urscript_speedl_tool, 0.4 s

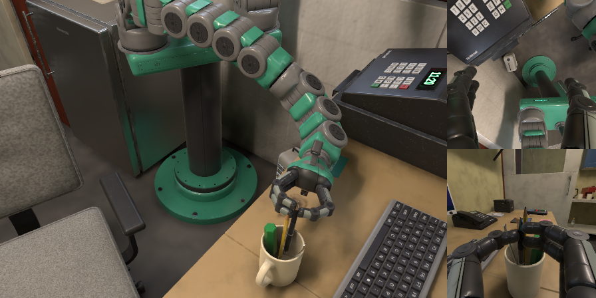R 125 518 406, -42 -8 -90, -90 -6 42, 3, tips 0 -12 129, 12 8 130, -12 9 130. L 311 285 961, 0 100 0, -97 0 -26, 126, tips 0 75 145, 12 -74 147, -12 -74 147. Camera 1428, 0 67 75, 100 0 0

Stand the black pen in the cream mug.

speedl(in_tool([-0.048, -0.003, 0.001, 0.00, 0.00, 0.00]), a=5) # right
rq_move(255) # right
set_thumb([0.000, 0.000, 0.000]) # right
set_index([0.000, 0.000, 0.000]) # right
set_middle([0.000, 0.000, 0.000]) # right
speedl(in_tool([0.000, 0.000, 0.000, 0.00, 0.00, 0.00]), a=5) # left
rq_move(0) # left
set_thumb([0.000, 0.000, 0.000]) # left
set_index([0.000, 0.000, 0.000]) # left
set_middle([0.000, 0.000, 0.000]) # left
